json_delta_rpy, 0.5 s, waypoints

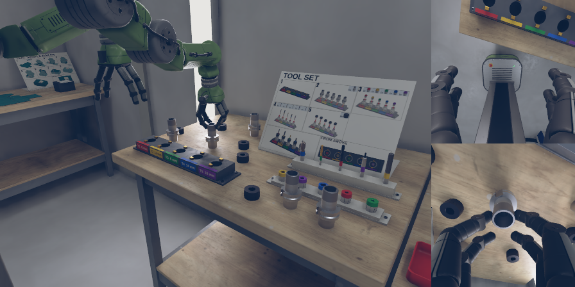R 671 -165 91, 14 2 -99, -13 99 0, 27, tips 18 -21 147, 18 23 148, -18 19 147, -18 -20 147. L 389 -4 243, 0 0 -100, 0 -100 0, 126, tips 18 74 147, 18 -74 147, -18 -74 147, -18 74 147. Base. Camera -230 -638 425, 82 43 -38, 45 -89 -4

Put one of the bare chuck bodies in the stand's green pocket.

{"right": {"position": {"x": -0.1, "y": -0.3, "z": -1.4}, "rotation": {"roll": -0.2, "pitch": -0.1, "yaw": 0.1}, "grip": 0.07, "thumb": {"thumb_x": 0.0, "thumb_y": 26.8, "thumb_z": -13.8}, "index": {"index_x": 0.0, "index_y": -40.5, "index_z": -21.7}, "middle": {"middle_x": 0.0, "middle_y": -34.8, "middle_z": -18.0}, "ring": {"ring_x": 0.0, "ring_y": 34.4, "ring_z": -17.5}}, "left": {"position": {"x": -0.1, "y": 0.3, "z": -0.1}}}
